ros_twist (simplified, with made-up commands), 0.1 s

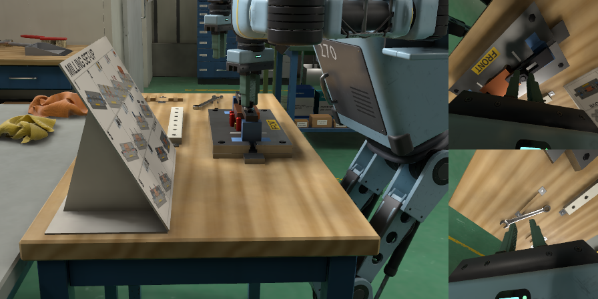R 301 -415 165, 0 1 -100, 70 71 1, 27. L 351 38 113, 0 1 -100, 90 43 0, 16. Base. Camera 757 1215 375, -27 -92 -30, -96 28 2

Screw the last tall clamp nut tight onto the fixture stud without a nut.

right_twist: {linear: {x: 0.000, y: 0.000, z: 0.000}, angular: {x: 0.00, y: 0.00, z: 0.00}}
right_gripper: {position: 0.027}
left_twist: {linear: {x: 0.000, y: 0.000, z: 0.000}, angular: {x: 0.00, y: 0.00, z: 0.00}}
left_gripper: {position: 0.000}
cmd_vel: {linear: {x: 0.000, y: 0.000}, angular: {z: 0.00}}
